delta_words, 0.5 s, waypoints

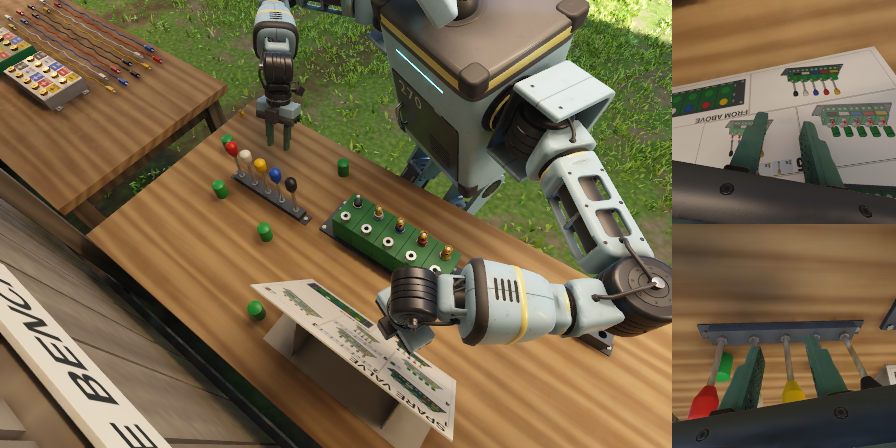R -187 761 737, -12 94 -32, 92 -1 -38, 40. L 99 734 194, -1 100 1, 48 1 -88, 32. Base. Camera 904, -3 85 52, 100 3 0

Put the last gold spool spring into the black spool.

R left 112 down 55 away 162 tipaway 11 cw 9 tipright 5 L down 1 tipaway 0 B500500500
